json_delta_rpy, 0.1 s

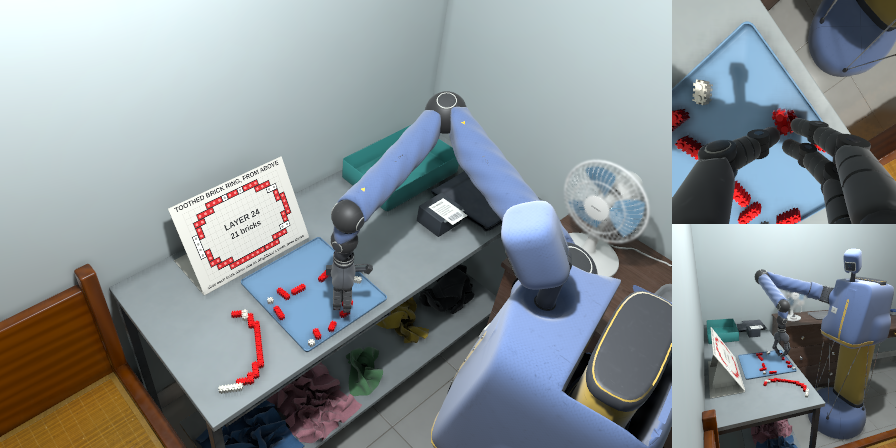R 612 -91 834, -1 -1 -100, -59 81 0, 8, tips 0 -17 177, 15 18 178, -15 9 177. Base. Camera -61 921 2320, 41 -59 -69, -80 -60 3

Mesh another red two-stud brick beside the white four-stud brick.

{"arm": {"position": {"x": 7.3, "y": 25.0, "z": 0.2}, "rotation": {"roll": -0.1, "pitch": 0.0, "yaw": -0.9}, "grip": 0.00}}
